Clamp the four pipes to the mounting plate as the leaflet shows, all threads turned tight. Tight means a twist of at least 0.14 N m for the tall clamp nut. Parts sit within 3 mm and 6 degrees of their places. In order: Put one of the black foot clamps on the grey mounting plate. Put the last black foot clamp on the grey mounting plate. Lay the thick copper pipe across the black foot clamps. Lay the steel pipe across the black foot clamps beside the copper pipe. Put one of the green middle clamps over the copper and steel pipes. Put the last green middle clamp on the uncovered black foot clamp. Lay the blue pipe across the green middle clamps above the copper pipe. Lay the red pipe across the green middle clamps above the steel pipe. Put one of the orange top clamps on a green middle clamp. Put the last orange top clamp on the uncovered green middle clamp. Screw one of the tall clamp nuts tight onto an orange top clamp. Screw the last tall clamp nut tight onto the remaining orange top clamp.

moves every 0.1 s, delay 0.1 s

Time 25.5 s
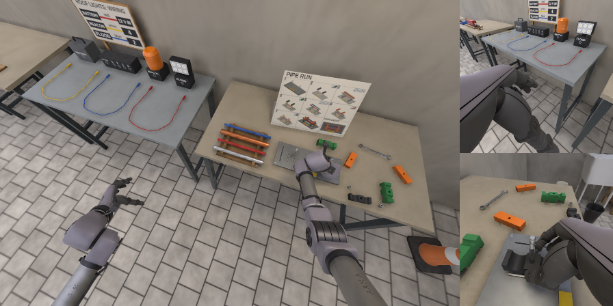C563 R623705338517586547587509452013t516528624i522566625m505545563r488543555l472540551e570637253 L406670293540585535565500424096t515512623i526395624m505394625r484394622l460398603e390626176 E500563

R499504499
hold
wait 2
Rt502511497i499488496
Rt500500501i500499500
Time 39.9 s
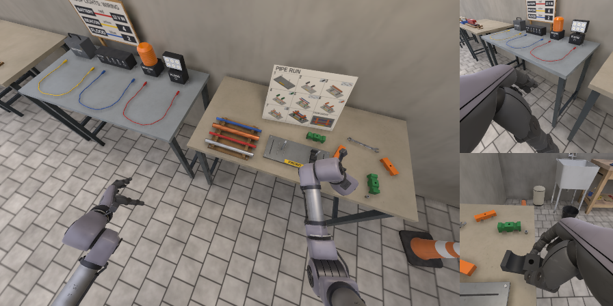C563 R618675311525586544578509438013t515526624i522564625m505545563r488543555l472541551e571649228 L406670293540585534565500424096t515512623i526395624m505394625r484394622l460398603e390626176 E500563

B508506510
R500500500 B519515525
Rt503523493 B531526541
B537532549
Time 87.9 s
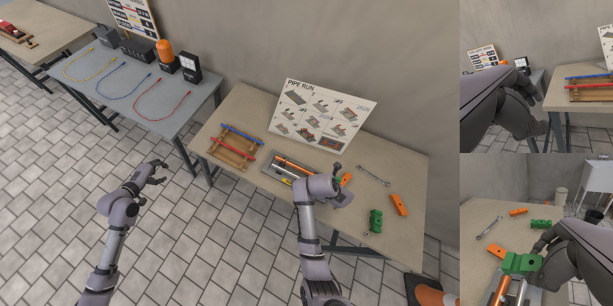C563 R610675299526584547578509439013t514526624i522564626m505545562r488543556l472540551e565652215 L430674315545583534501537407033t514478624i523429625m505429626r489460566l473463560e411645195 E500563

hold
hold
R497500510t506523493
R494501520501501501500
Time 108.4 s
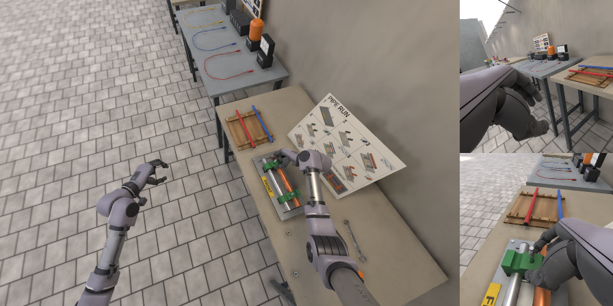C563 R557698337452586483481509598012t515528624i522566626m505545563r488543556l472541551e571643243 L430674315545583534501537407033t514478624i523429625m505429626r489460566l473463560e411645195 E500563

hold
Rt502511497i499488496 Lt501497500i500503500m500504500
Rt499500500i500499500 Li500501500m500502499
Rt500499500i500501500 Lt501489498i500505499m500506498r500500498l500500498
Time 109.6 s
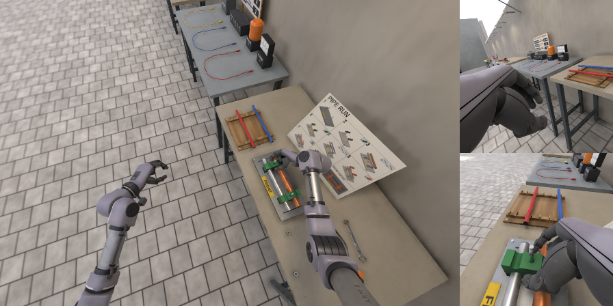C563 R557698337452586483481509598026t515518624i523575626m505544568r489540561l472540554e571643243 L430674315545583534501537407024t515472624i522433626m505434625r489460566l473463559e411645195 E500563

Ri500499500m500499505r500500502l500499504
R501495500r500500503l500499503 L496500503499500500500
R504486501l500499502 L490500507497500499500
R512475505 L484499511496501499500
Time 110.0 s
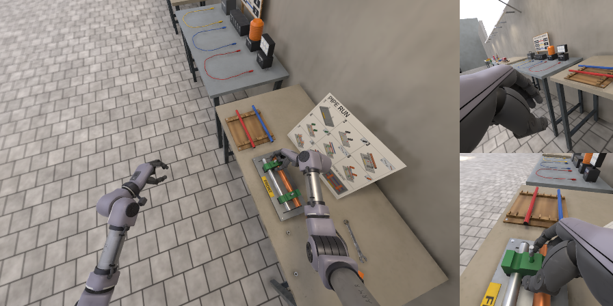C563 R557697337452586483481509598026t515518624i523574626m505543574r489540566l473538559e572643243 L429674316545583533501536407025t515473624i522433626m505433625r489460566l473463559e409645197 E500563

R521466508 L482500513495501499500
R528463510 L486499511496501499500
R529464510r500500499 L493500505498500499500
R526469509
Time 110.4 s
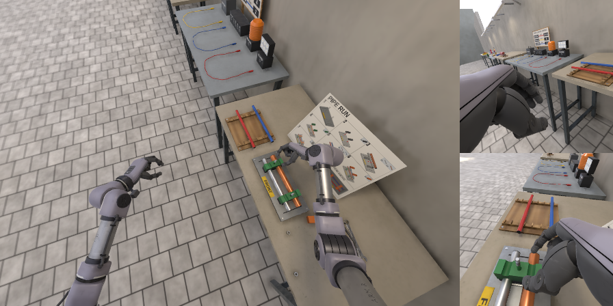C563 R564685340453586483481509598026t515518624i523574626m505543574r489540567l473538559e577641244 L423674320547584528500531405025t515473624i522433626m505433625r489460566l473463559e405642202 E500563

R521475507
R513484504
R506492502
R501498500
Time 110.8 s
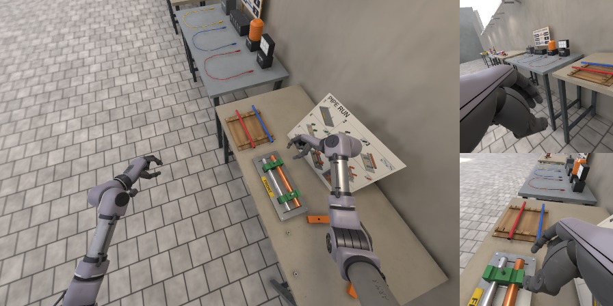C563 R573674343452586483481509598026t515518624i523574626m505543574r489540566l473538559e585636248 L423674320547584528501531405025t515473624i522433626m505433625r489460566l473463559e404642202 E500563

hold
hold
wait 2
B501503496
B504508488
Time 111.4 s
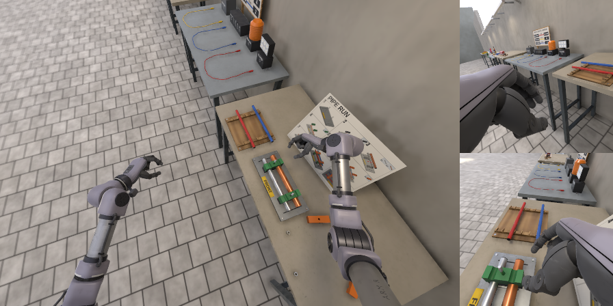C563 R574674343452586483481509598026t515518624i523574626m505543574r489540566l473538559e584636248 L423674320547584528501531405025t515473624i522433626m505433625r489460566l473463559e404642202 E500563

B507513479
B511519470
B514524462
B517529453
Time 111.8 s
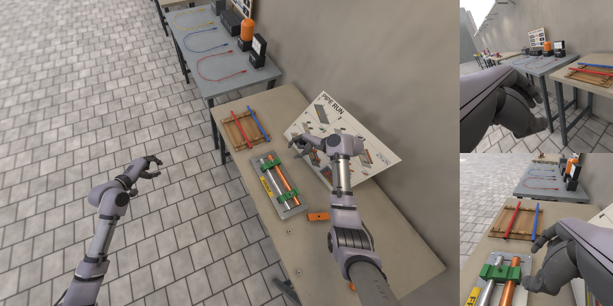C563 R574674343452586483481509598026t515518624i523574626m505543574r489540566l473538559e585636249 L423674320547584528501531405025t515473624i522433626m505433625r489460566l473463559e405642200 E500563

B519533447
B521537441
B524541434
B527545427
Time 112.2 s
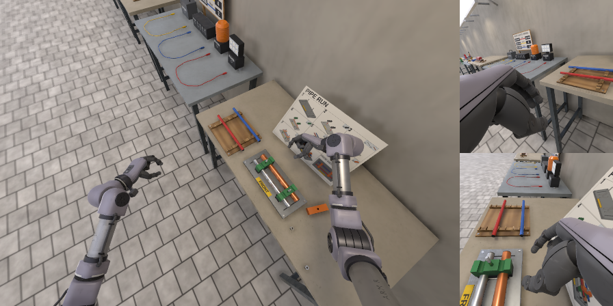C563 R574674343452586483481509598026t515518624i523574626m505543574r489540566l473538559e585636248 L423674320547584528501531405025t515473624i522433626m505433625r489460566l473463559e404642202 E500563

B529547423
B531550418
B532550417
B533552415
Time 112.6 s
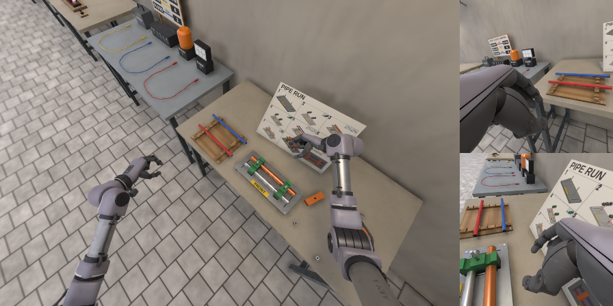C563 R574674343452586483481509598026t515518624i523574626m505543574r489540566l473538559e585636248 L423674320547584528501531405025t515473624i522433626m505433625r489460566l473463559e404642202 E500563

B533552414
B533553412
B533553412
B532552414
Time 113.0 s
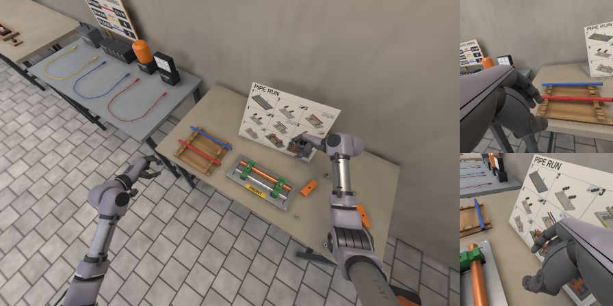C563 R573674343452586483481509598026t515518624i523574626m505543574r489540566l473538559e586636249 L423674320547584528501531405025t515473624i522433626m505433625r489460566l473463559e407642198 E500563

B532551417
B530548422
L501500500 B528546425
B526542430
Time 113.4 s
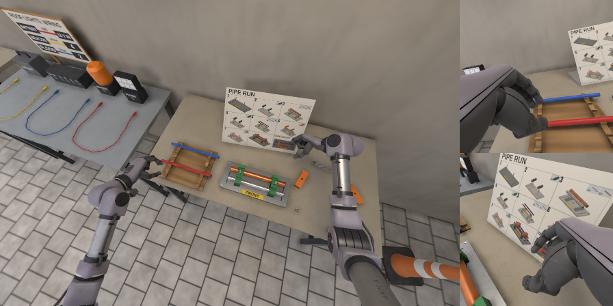C563 R573674343452586483481509598026t515518624i523574626m505543574r489540566l473538559e585636248 L423674320547584528501531405025t515473624i522433626m505433625r489460566l473463559e404642202 E500563

B523539436
B521536442
B518531450
B515526457
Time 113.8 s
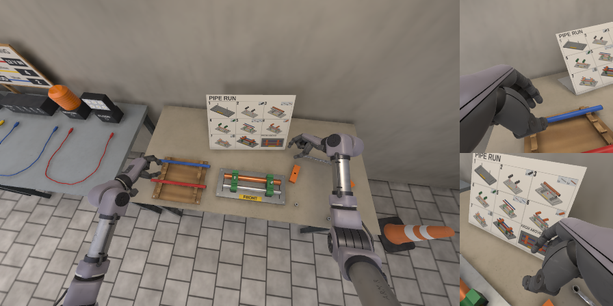C563 R573674343452586483481509598026t515518624i523574626m505543574r489540566l473538559e585636248 L423674320547584528501531405025t515473624i522433626m505433625r489460566l473463559e404642202 E500563

B512521465
B509517473
B506512483
B503506491
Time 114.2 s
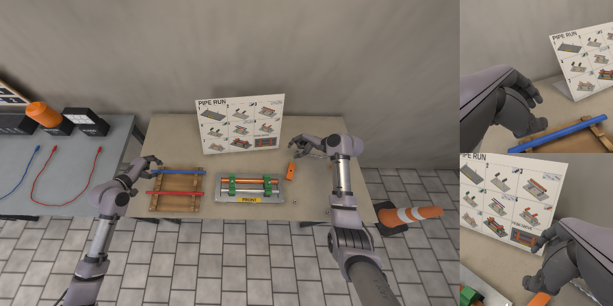C563 R573674343452586483481509598026t515518624i523574626m505543574r489540566l473538559e585636248 L423674320547584528501531405025t515473624i522433626m505433625r489460566l473463559e404642202 E500563

hold
hold
hold
hold
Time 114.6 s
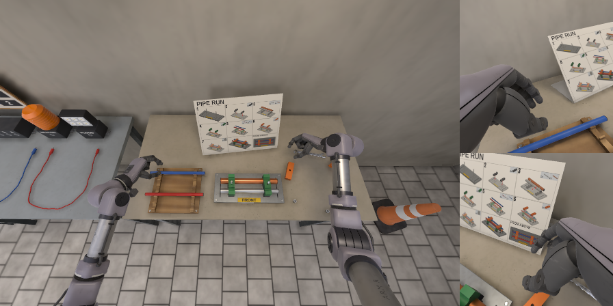C563 R574674343452586483481509598026t515518624i523574626m505543574r489540566l473538559e585636248 L423674320547584528501531405025t515473624i522433626m505433625r489460566l473463559e404642202 E500563

hold
hold
L503508502
L506517504
L511528506
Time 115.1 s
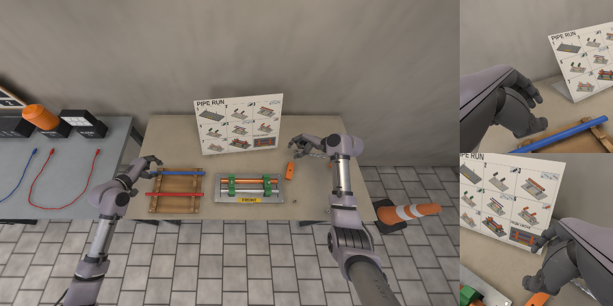C563 R573674343452586483481509598026t515518624i523574626m505543574r489540566l473538559e585636248 L423675320547584528501531405025t515473624i522433626m505433625r489460566l473463559e405643203 E500563

L512534507
L513537507
L512533507
L510528506500501500500
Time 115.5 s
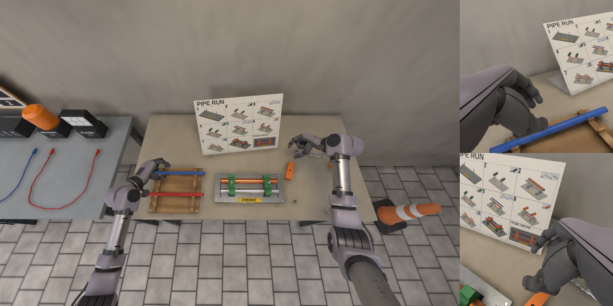C563 R574674343452586483481509598026t515518624i523574626m505543574r489540566l473538559e585636248 L429690323547584528501531405025t515473624i522433626m505433625r489460566l473463559e417648208 E500563

L507521505
L503512503
hold
hold
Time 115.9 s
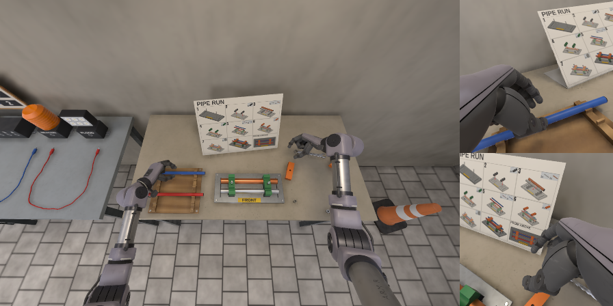C563 R573674343452586483481509598026t515518624i523574626m505543574r489540566l473538559e585636248 L431697325548584527500531405025t515473624i522433626m505433625r489460566l473463559e420649211 E500563

hold
hold
L502508501
L505517503
L506519503
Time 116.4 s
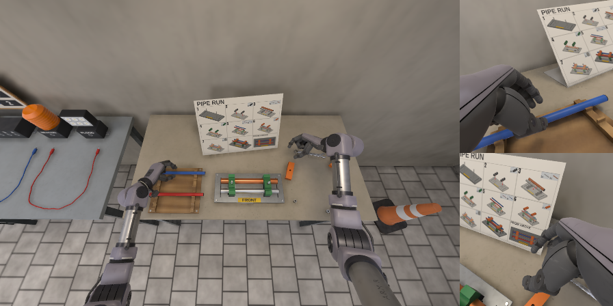C563 R573674343452586483481509598026t515518624i523574626m505543574r489540566l473538559e585636248 L432701326547584527500531405025t515473624i522433626m505433625r489460566l473463559e421649212 E500563

L505515503
L503511502
L502507501
L501503500
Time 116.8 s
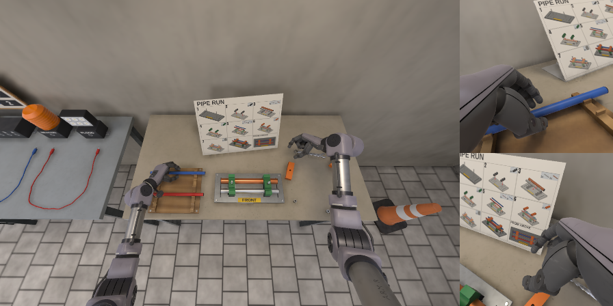C563 R574674343452586483481509598026t515518624i523574626m505543574r489540566l473538559e585636248 L434705327547584527500531405025t515473624i522433626m505433625r489460566l473463559e423649214 E500563

hold
hold
Lt500497500i500503500m500501500
Lt500494500i499506500m500505500
Li499506500
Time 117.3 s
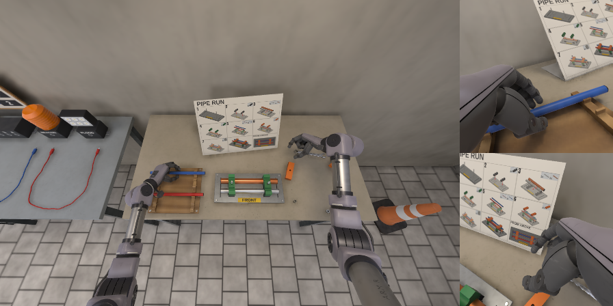C563 R573674343452586483481509598026t515518624i523574626m505543574r489540566l473538559e585636248 L434706327547584527500531405022t515472624i522435626m505434625r489460566l473463559e424649214 E500563

Lt500495500i499507499m500505500
Lt500496500i499507499m500505500
Lt500496500i500501500m500505500
Lt501499500i500501500m500501500
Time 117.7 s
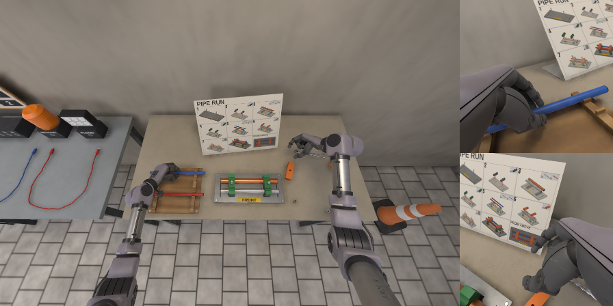C563 R573674343452586483481509598026t515518624i523574626m505543574r489540566l473538559e585636248 L434706327547584527500531405011t514467625i521441626m505440626r489460566l473463559e424649214 E500563

Lt501492497i500504498m500502498r500500499l500500499
Lt502486495i499508497m500505497r500500497l500500498
Lt502482493i499510496m500508496l500500497
L500499500r500500497
L500490500t502484495r500500497l500500498
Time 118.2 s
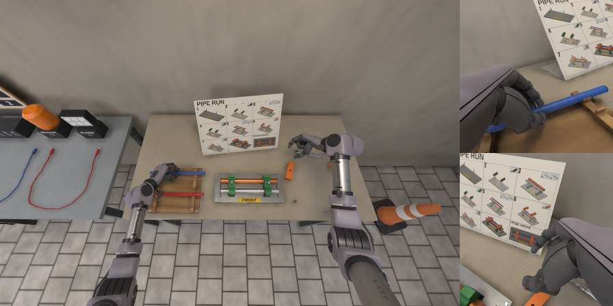C563 R573674343452586483481509598026t515518624i523574626m505543574r489540566l473538559e585636248 L434706326547584527500531405009t515465624i521441625m505440625r489460563l473463557e424649214 E500563

L500478500500499501500i499510497r500500497l500500498
L500463500500496500500r500500497l500500498
L501454500500493500500
L501452500500491500500r500499497l500499498
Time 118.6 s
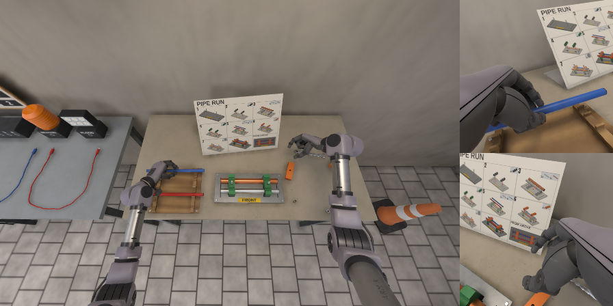C563 R573674343452586483481509598026t515518624i523574626m505543574r489540566l473538559e585636248 L433693326545584529504531405009t515465624i521441626m505441625r489460559l473463554e424650210 E500563

L502455501500490500500
L506467505500491500500
L510477509500493500500t502484494r500499499l500499498
L508490508
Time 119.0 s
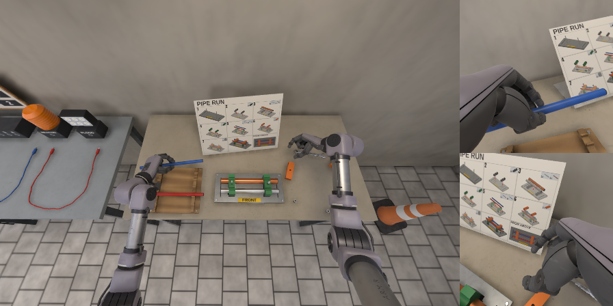C563 R573674343452586483481509598026t515518624i523574626m505543574r489540566l473538559e585636248 L435678328541584535516531406009t515465624i521441626m505441625r488459557l473461552e430651208 E500563

hold
L500500500r500499499l500499499
hold
B500499500
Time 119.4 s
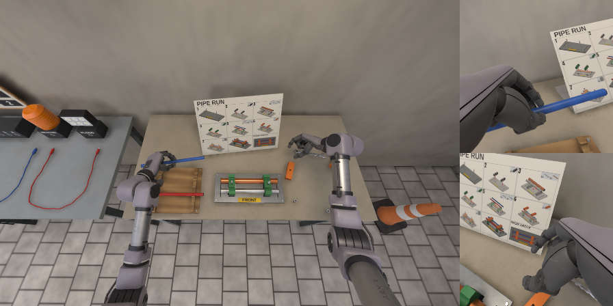C563 R573674343452586483481509598026t515518624i523574626m505543574r489540566l473538559e585636248 L436677329541584535517531406009t515465624i521441626m505441625r488457556l472460551e431652209 E500563

B497493497
B492483492
L502501499500499499500 B486470485
B481458480
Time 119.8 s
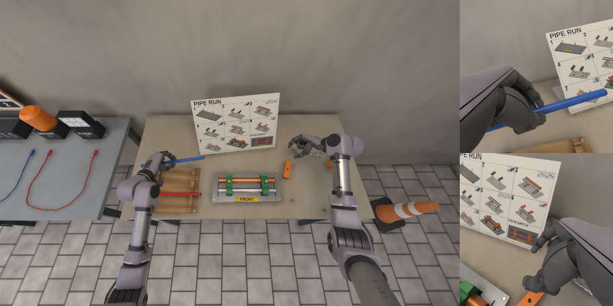C563 R573674343452586483481509598026t515518624i523574626m505543574r489540566l473538559e585636248 L436677329541584535517531406009t515465624i521441626m505441625r488457556l472460551e431652209 E500563

B477449476
B475443473
B473440471
B472440471
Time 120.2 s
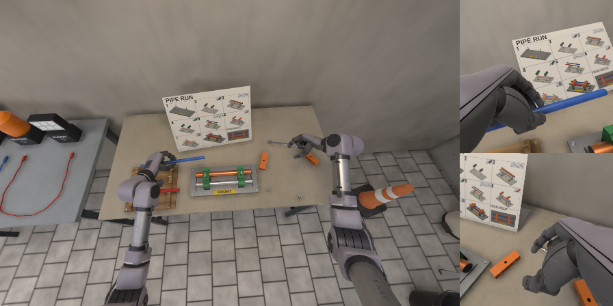C563 R573674343452586483481509598026t515518624i523574626m505543574r489540566l473538559e581636250 L436677329541584535518531406009t515465624i521441626m505441625r488457556l472460551e428652210 E500563

B473443472
B476449475
B481458480
B486468485
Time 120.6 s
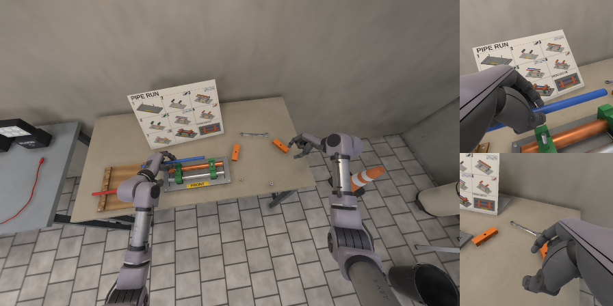C563 R574674343452586483481509598026t515518624i523574626m505543574r489540566l473538559e582636250 L437677329541584535518531406009t515465624i521441626m505441625r488457556l472460551e429652210 E500563

B492480491
hold
hold
hold
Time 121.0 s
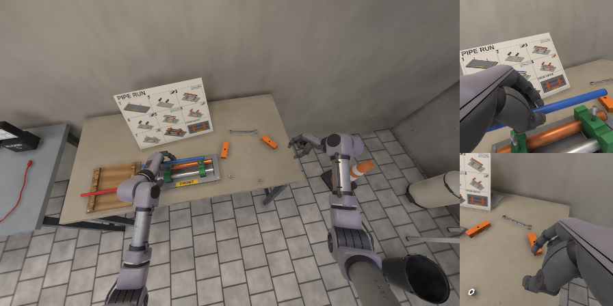C563 R574674343452586483481509598026t515518624i523574626m505543574r489540566l473538559e585636248 L436677329541584535518531407009t515465624i521441626m505441625r488457556l472460551e431652209 E500563

hold
hold
hold
hold
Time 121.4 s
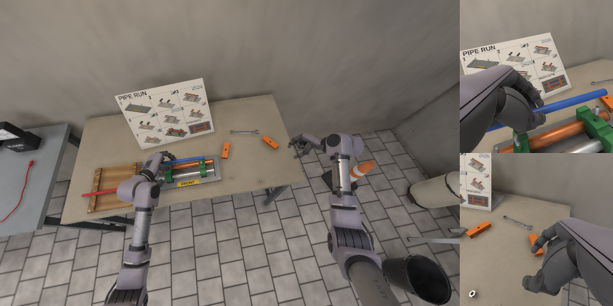C563 R574674343452586483481509598026t515518624i523574626m505543574r489540566l473538559e585636248 L436677329541584535518531407009t515465624i521441626m505441625r488457556l472460551e431652209 E500563

L505503505500500499500
L511508510501501497500
L517515514501501495500
L517521514501501496500
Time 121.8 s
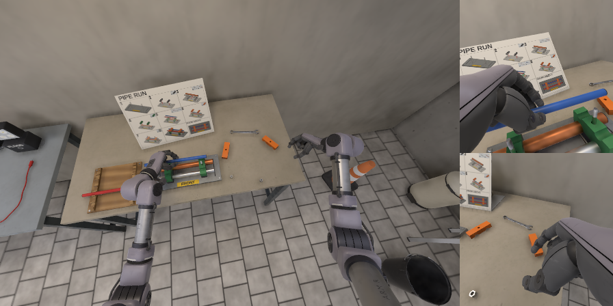C563 R574674343452586483481509598026t515518624i523574626m505543574r489540566l473538559e585636248 L440680333545582536518531407009t515465624i521441626m505441625r488457556l472460551e434652212 E500563

L512527510500501497500
L506529505
L501527501
L500522500
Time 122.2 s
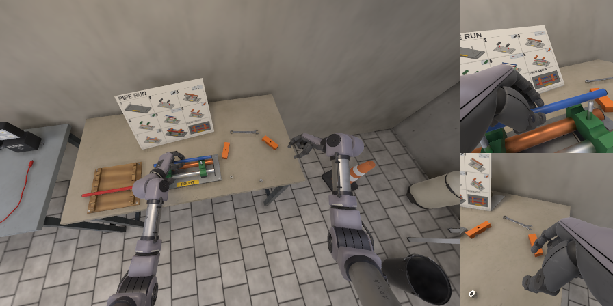C563 R573674343452586483481509598026t515518624i523574626m505543574r489540566l473538559e585636248 L444690335547581535518530406009t515465624i521441626m505441625r488457556l472460551e437652216 E500563

L500514500
L500508500
hold
hold
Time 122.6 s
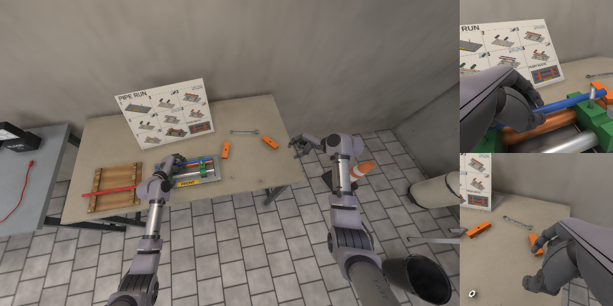C563 R573674343452586483481509598026t515518624i523574626m505543574r489540566l473538559e585636248 L443695336547581536518531407009t515465624i521441626m505441625r488457556l472460551e437652217 E500563

L500501499500500500500t501488496i499508497m500505498
Lt500496499i500503499m500502499
Lt500501500i500499500m500499500
hold
Lt500501500i500499500
Lt500501500m500499500
Lt500503500i500497500m500497500
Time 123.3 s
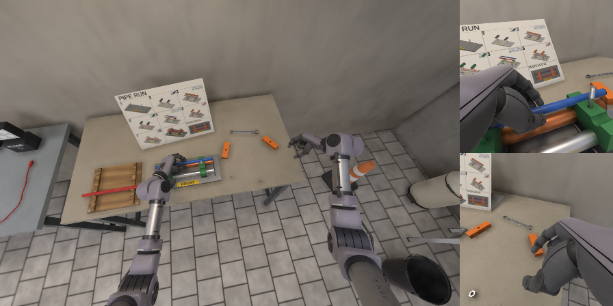C563 R573674343452586483481509598026t515518624i523574626m505543574r489540566l473538559e585636248 L443695335547581536518531407013t515467624i522439626m505439625r488457556l472460551e437652216 E500563

Lt500506500i501492500m500493500r500501503l500501502
Lt500506500i501492499r500501505l500501504
Li500496499m500497500r500501505l500501504
Lr500501505l500501505
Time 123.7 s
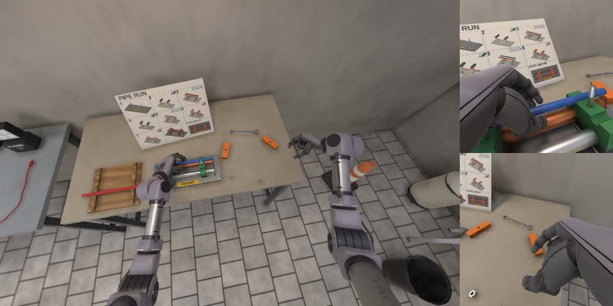C563 R573674343452586483481509598026t515518624i523574626m505543574r489540566l473538559e585636248 L443696335547581535518531407026t514473624i522432625m505432625r488458560l473461553e437652216 E500563

Li500501500r500501505l500501504
L500498501r500501504l500501504
L500490500
L499479499
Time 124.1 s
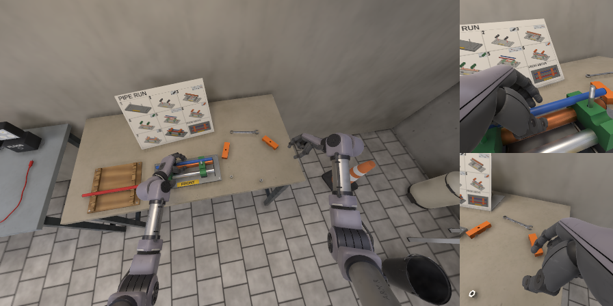C563 R574674343452586483481509598026t515518624i523574626m505543574r489540566l473538559e585636248 L443695336547581536518531407026t514474624i522432625m505432625r489460565l473462559e437652216 E500563

L491468495
L481465491500501500500
L466475486499503500500
L455492482498505499500
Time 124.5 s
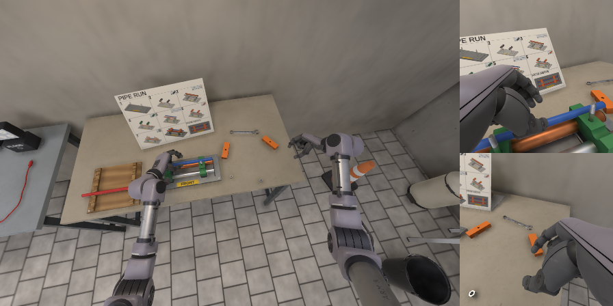C563 R574674343452586483481509598026t515518624i523574626m505543574r489540566l473538559e585636248 L439683333547581535517531406026t514474624i522432625m505432625r489460566l473462559e429651212 E500563

L448498480498506499500
L447496480497505499500
L449490481497505500500
L451486481497505499500
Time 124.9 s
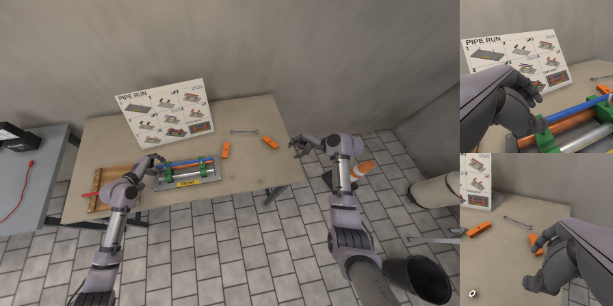C563 R573674343452586483481509598026t515518624i523574626m505543574r489540566l473538559e585636248 L421681325550581530511528405026t514474624i522432625m505432625r489460566l473462559e409644207 E500563

L451482480496505499500
L454480481496504499500
L459487480496504499500
L462497479496503498500
